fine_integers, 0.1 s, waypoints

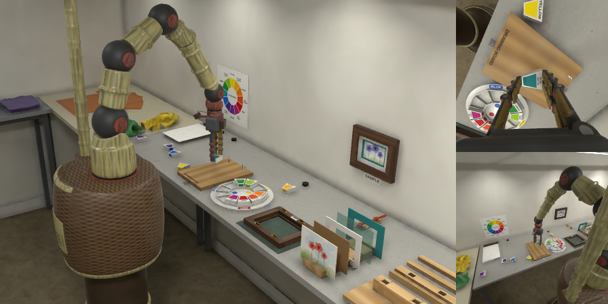R 519 191 923, 1 1 -100, 71 70 1, 47. Base. Camera -385 -1808 1846, 40 83 -38, 90 -44 0
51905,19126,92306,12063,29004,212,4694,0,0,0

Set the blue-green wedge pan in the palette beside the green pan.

52461,8617,91625,3360,31172,58,4109,10,-26,12
